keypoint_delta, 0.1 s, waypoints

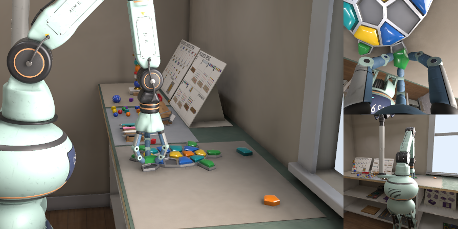R -62 518 1396, 0 100 0, 17 0 -99, 35, tips 0 -25 146, 23 13 146, -21 12 146. Base. Camera 1362, 0 26 97, 100 -2 0

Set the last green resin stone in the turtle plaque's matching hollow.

R500501500501501487497501515t500504498i493496497m507497497 B500500500
